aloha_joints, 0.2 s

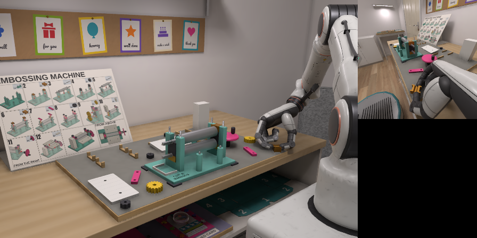R joints 51 52 77 -4 112 -132, 438 -289 16, -43 42 -80, 70 71 0, 7, tips 24 45 154, 26 85 156, 9 61 95, -14 58 85, -30 58 76. Torso joints 518. Base. Camera -160 634 415, 75 -61 -27, -63 -78 2
[0.892, 0.900, 1.343, -0.067, 1.958, -2.301, 0.05, 0.024, 0.045, 0.154, 0.026, 0.085, 0.156, 0.009, 0.061, 0.095, -0.014, 0.058, 0.085, -0.030, 0.058, 0.076, 0.518, 0.000, 0.000, 0.000]

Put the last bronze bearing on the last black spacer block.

[0.892, 0.864, 1.369, -0.046, 1.937, -2.282, 0.00, 0.025, 0.048, 0.153, 0.026, 0.082, 0.155, 0.009, 0.062, 0.091, -0.015, 0.058, 0.081, -0.030, 0.059, 0.073, 0.518, 0.000, 0.000, 0.000]
